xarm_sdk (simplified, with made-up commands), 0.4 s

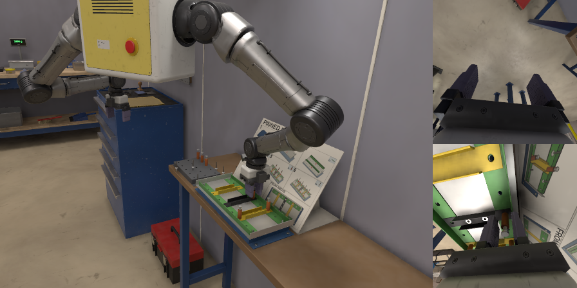R 224 -314 63, 0 1 -100, 87 -50 0, 26. L 264 410 211, 0 0 -100, 0 -100 0, 94. Base. Camera -724 -710 625, 81 48 -35, 52 -85 3
right.set_servo_cartesian([223.8, -314.3, 63.1, -180.0, -0.3, 60.0])
right.set_gripper_position(239)
left.set_servo_cartesian([264.5, 410.4, 210.6, 180.0, 0.0, 0.0])
left.set_gripper_position(850)
base.move(0.0, 0.0, 0.0)

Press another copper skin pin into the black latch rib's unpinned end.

right.set_servo_cartesian([224.6, -313.3, 72.6, -179.9, -0.3, 60.0])
left.set_servo_cartesian([264.5, 410.7, 210.6, 180.0, 0.0, 0.0])
